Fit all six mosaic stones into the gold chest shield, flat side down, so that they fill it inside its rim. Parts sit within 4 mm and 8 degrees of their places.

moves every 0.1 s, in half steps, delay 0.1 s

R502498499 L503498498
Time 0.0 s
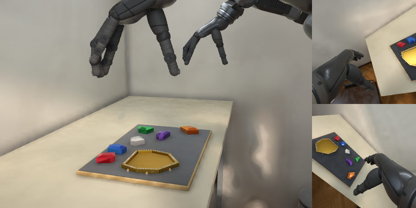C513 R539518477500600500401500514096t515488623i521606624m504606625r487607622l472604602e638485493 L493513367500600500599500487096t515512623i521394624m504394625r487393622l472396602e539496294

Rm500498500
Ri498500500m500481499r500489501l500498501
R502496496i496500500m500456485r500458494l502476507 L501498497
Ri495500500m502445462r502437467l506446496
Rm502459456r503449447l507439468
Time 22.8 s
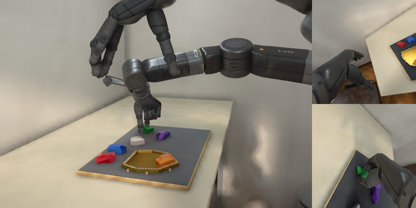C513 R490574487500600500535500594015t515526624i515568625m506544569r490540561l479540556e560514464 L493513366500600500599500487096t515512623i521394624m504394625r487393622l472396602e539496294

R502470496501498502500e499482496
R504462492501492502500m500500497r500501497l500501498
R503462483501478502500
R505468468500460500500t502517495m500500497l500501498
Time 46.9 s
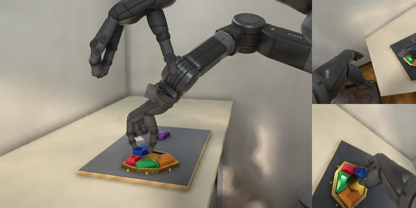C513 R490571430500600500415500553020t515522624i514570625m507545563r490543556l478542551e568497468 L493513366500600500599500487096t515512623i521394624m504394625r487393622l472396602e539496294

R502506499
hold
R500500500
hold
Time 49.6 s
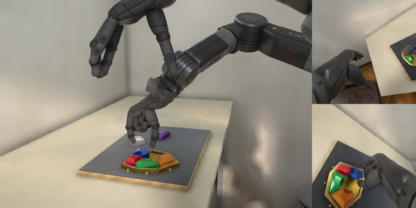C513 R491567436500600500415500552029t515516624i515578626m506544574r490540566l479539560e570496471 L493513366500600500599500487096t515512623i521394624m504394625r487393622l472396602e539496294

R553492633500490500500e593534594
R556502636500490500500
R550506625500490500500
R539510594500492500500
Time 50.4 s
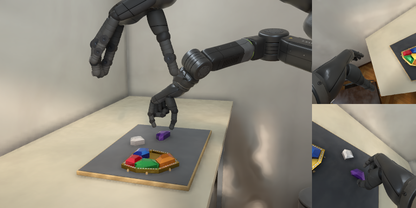C513 R505568473500600500410500544029t515516624i515578626m506544574r490540566l479539560e599505495 L493513366500600500599500487096t515512623i521394624m504394625r487393622l472396602e539496294

hold
hold
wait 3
R502508499t500502500i500497500
R502518499t500507499i500493499m500500498r500500498l500500498
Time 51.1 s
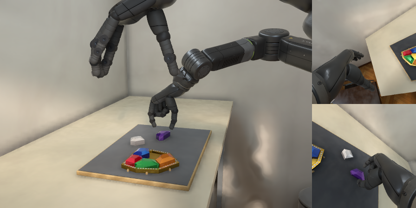C513 R505568473500600500410500544029t515516624i515578626m506544574r490540566l479539560e599505495 L493513367500600500599500487096t515512623i521394624m504394625r487393622l472396602e539496294

R502526499t500502500i500498500m500500501r501500500l500499500
R501524497t500499500i500501500m500500501r500500501
R501520497r500500501l500500501
R502512499e496514501
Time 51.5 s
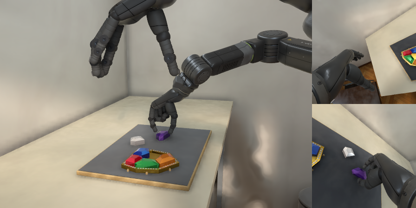C513 R505573473500600500410500544025t515520624i515575625m506544574r490540566l479539559e598507495 L493513367500600500599500487096t515512623i521394624m504394625r487393622l472396602e539496294

R502504499e499514503
hold
hold
hold
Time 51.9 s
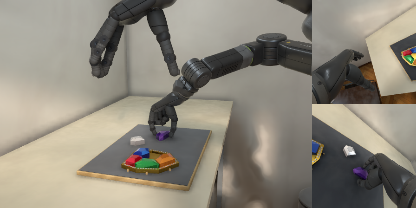C513 R505575473500600500410500544027t515518624i515576625m506544574r490540566l478539560e598509496 L493513367500600500599500487096t515512623i521394624m504394625r487393622l472396602e539496294

hold
Rt500505500i500495500
Rt500511500i500489500
Rt500512500i500488500
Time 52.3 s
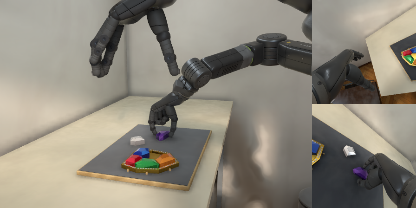C513 R505574473500600500410500544024t515520624i515573625m506544574r490540566l478539560e598509496 L493513367500600500599500487096t515512623i521394624m504394625r487393622l472396602e539496294

Rt499510500i500488500
Rt500501500i500496499
Rt501507498i502490497m500500498r500500498l501500498
Rt502514495i503485494m500500497r500500497
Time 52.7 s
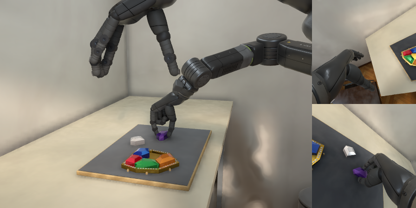C513 R505574473500600500410500544016t515524625i515567626m506544574r490540566l478539560e598509496 L493513366500600500599500487096t515512623i521394624m504394625r487393622l472396602e539496294

Rt501517495i502484495r500500497l501500497
Rt502519495i502483495m500500497r500500497
Rm500500497r500500497l501500497
R502490499m500500497r500500497
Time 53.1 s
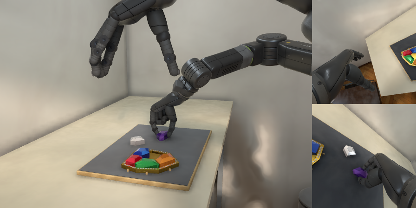C513 R505575473500600500410500544015t515525624i515566625m506544570r490540562l479539556e598509496 L493513367500600500599500487096t515512623i521394624m504394625r487393622l472396602e539496294

R502480499m500500497r500500497l500500498
R502468496500498500500m500500497r500500497l500500498
R501460490500492500500
R500460478500480500500m500500497r500501498l500501498
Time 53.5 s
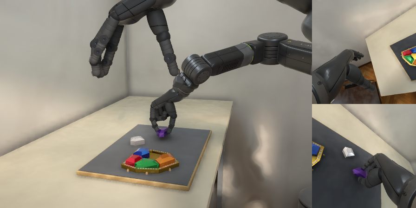C513 R505571473500600500410500543015t515526624i516566625m506544567r490540559l479539553e599509496 L493513367500600500599500487096t515512623i521394624m504394625r487393622l472396602e539496294

R497468463500462500500
R495478446500444500500
R493484435501432502500m500501498r499501499l500501499e492496498
R494490430501426502500e487498495
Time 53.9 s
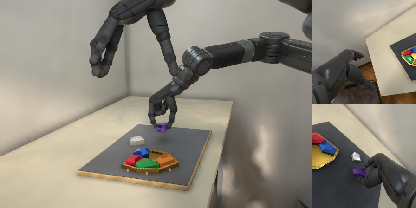C513 R504566465501600500401501515015t515526624i516566625m506544564r490541557l479540552e599508496 L493513367500600500599500487096t515512623i521394624m504394625r487393622l472396602e539496294

R494494427500424500500e480502492
R494498427500424500500r500501499l500501499e471508488
R492496428498422501500
R494498430500422500500
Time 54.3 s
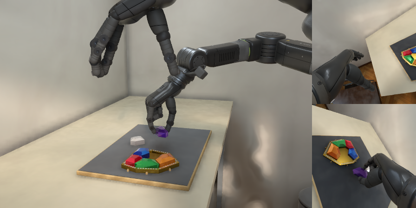C513 R503565450500600501407501463015t515526624i516566625m506545563r490542556l478542551e596508494 L493513367500600500599500487096t515512623i521394624m504394625r487393622l472396602e539496294

R494502430500422500500
R495506431500426500500
R495508436498434501500
R496508452498450501500e454516471
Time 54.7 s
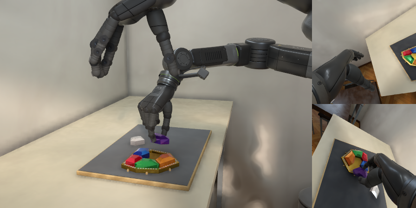C513 R501566437501600500438501422015t515526624i516566625m506545563r490542556l478542551e586512490 L493513367500600500599500487096t515512623i521394624m504394625r487393622l472396602e539496294

R499506469500468500500
R501502487500484500500
R501498494
hold
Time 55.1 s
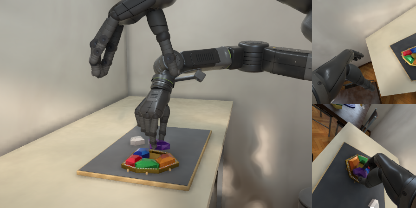C513 R501567431500600500455500411015t515526624i516566625m506545563r490542556l478542551e579514486 L493513366500600500599500487096t515512623i521394624m504394625r487393622l472396602e539496294

R502498499
hold
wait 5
R502502499501502502500
R501506502501504502500
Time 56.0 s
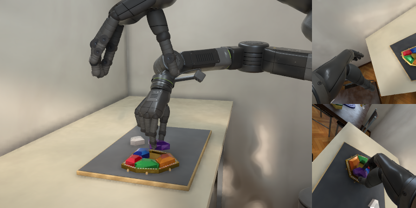C513 R501567431500600500455500411015t515526624i516566625m506545563r490542556l478542551e579515486 L493513367500600500599500487096t515512623i521394624m504394625r487393622l472396602e539496294

R501510502
R503512501
R501514497
R498512494
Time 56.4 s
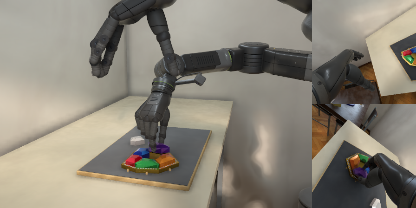C513 R501570432500600500453500412015t515526624i516566625m506545563r490542556l478542551e580515486 L493513367500600500599500487096t515512623i521394624m504394625r487393622l472396602e539496294

R498508494
R499504496
R502502499
R502500499
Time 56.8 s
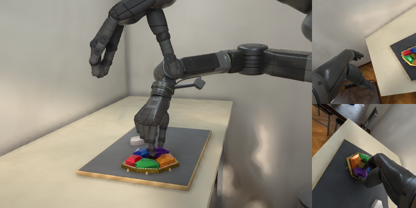C513 R500572431500600500453500412015t515526624i516566625m506545563r490542556l478542551e579517486 L493513367500600500599500487096t515512623i521394624m504394625r487393622l472396602e539496294

hold
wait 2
Rt501509498i501491498
Rt501500500i500499500
Rt500499500i500501500
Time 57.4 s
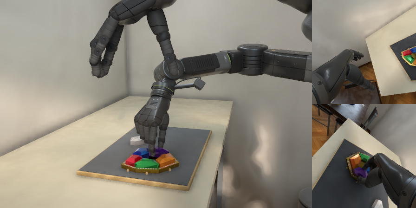C513 R500573431500600500453500412016t516525624i516567626m506545563r490542556l478542551e579517486 L493513367500600500599500487096t515512623i521394624m504394625r487393622l472396602e539496294

Rt500498500i500501500
R502498499i500502500
Rt500498500i500503500
Rt500497500i500504500
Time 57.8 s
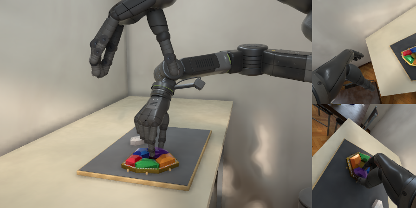C513 R500573431500600500453500412019t516523624i515569626m506545563r490542556l478542551e579517486 L493513367500600500599500487096t515512623i521394624m504394625r487393622l472396602e539496294

Rt500498500m500500501
Rm500499505r500500503l500498504
Rm500499506r500499504l500499503
R503498501m500500506r500498508l501498506
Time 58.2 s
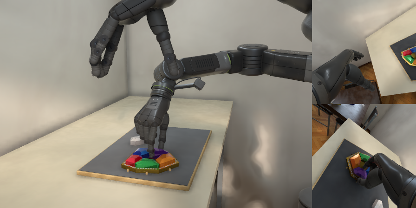C513 R500573432500600500453500412022t516521624i515573626m506544566r490542558l478541553e579517486 L493513367500600500599500487096t515512623i521394624m504394625r487393622l472396602e539496294

R505496504m500500506
R505496504m500500505l500500503
R504496502m500499504r500500502l500500502
R503494501m500500502r500500502l500500502
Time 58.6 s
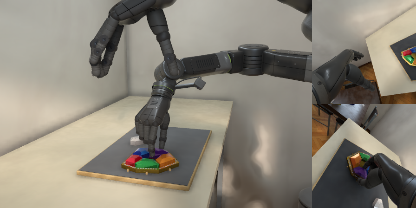C513 R500572432500600500453500412023t515521624i515573626m506544573r490540564l478540557e580517486 L493513367500600500599500487096t515512623i521394624m504394625r487393622l472396602e539496294

R502488496
R501474494
R501460494
R501456497e497478495
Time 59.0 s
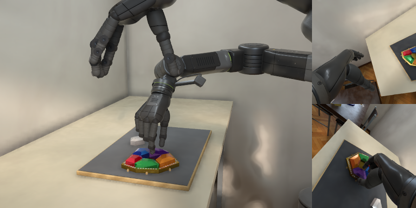C513 R500570432500600500453500412023t515521624i515573626m506544574r490540566l478539559e580516486 L493513367500600500599500487096t515512623i521394624m504394625r487393622l472396602e539496294

R502466499
R502480499
hold
hold
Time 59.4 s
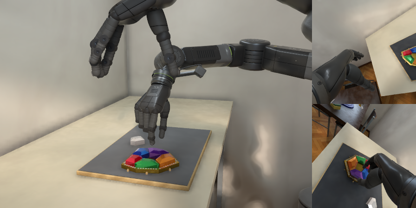C513 R500564432500600500453500412023t515521624i515573626m506544574r490540566l478539559e580513486 L493513366500600500599500487096t515512623i521394624m504394625r487393622l472396602e539496294

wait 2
Rt499496501i499505501
Rt499486502i499515501
Rt500476500i500525499
Rt500474498i500525497
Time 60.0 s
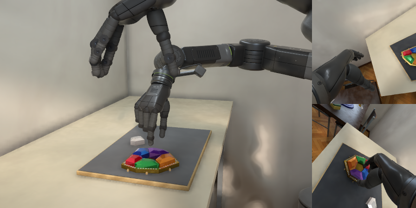C513 R500564432500600500453500412036t515512626i515583627m506544574r490540566l478539559e580513486 L493513367500600500599500487096t515512623i521394624m504394625r487393622l472396602e539496294

Rt501480497i501517497
Rt500489498
Ri500503499
hold
hold
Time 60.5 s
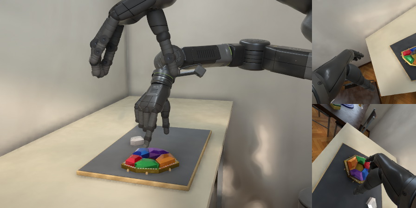C513 R500564432500600500453500412072t515488623i515605624m506544574r490540566l478539559e580513486 L493513367500600500599500487096t515512623i521394624m504394625r487393622l472396602e539496294

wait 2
R499498503500504500500t500501500i500496501
R496498508500512500500t500506501i500487502
R488500525500530500500t500511501i500482497
R479504541500546500500t500514500i500485494
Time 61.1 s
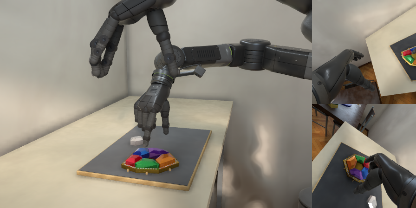C513 R500564433500600500449500414064t515492624i515597625m506544574r490540566l478539559e580513486 L493513366500600500599500487096t515512623i521394624m504394625r487393622l472396602e539496294

R470508556500562500500t500513496i500488487
R465512562500570500500t500512489i501491486e513480505
R464514565501574502500t501512484i500497493
R464516565501574502500t500506489i500498495
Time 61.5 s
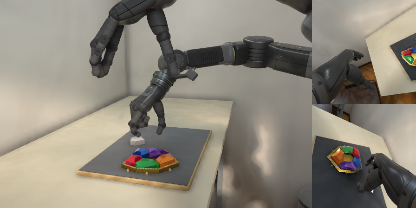C513 R493567445501600500417500444037t515510617i516579610m506544574r490540566l478539559e584511488 L493513367500600500599500487096t515512623i521394624m504394625r487393622l472396602e539496294

R467516558501568502500t500505492i500499498
R473514549501558502500t499502500i500497499
R482508534501540502500t500502498i500499499
R491502518502524499500e488490489
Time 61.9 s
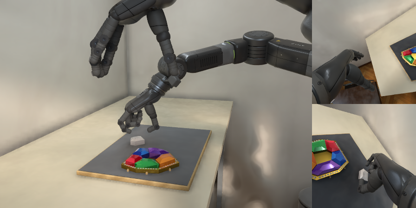C513 R487570457500600500401500485030t515516608i516577608m506544574r490540566l478539559e584508488 L493513367500600500599500487096t515512623i521394624m504394625r487393622l472396602e539496294

R496498505e492492491
Re494496494
R503500498501500502500
hold
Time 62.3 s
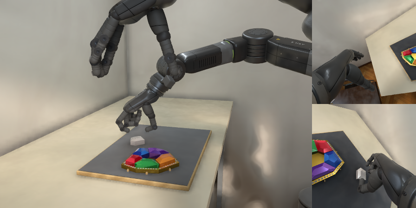C513 R486571458501600500400501492029t516517607i516577607m506544574r490540566l478539559e583506486 L493513366500600500599500487096t515512623i521394624m504394625r487393622l472396602e539496294

hold
hold
hold
hold
hold
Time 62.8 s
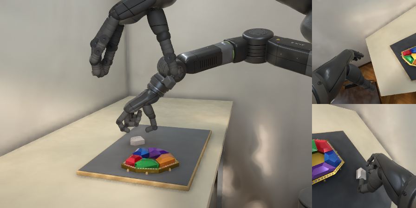C513 R486571458500600500400500492029t516517607i516577607m506544574r490540566l478539559e583506487 L493513367500600500599500487096t515512623i521394624m504394625r487393622l472396602e539496294

R501506497
R501516497
R501524497
R502524499
R502518499
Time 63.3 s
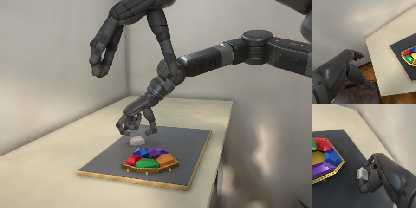C513 R486574458500600500400500492029t516517607i516577607m506544574r490540566l478539559e582507487 L493513367500600500599500487096t515512623i521394624m504394625r487393622l472396602e539496294

R503510498
hold
hold
hold
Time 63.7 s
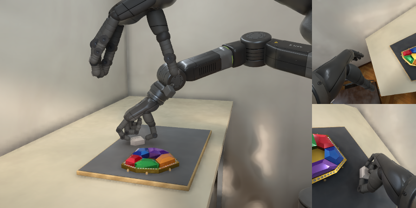C513 R486577458500600500400500492029t516517607i516577607m506544574r490540566l478539559e582509487 L493513367500600500599500487096t515512623i521394624m504394625r487393622l472396602e539496294

Rt501505500i501495501
Rt501511500i501489501
Rt501509500i501494500
Rt500502499i500499499m500500499r500500499
R502500499t500503498i500497498m500500497r500500497l501500498
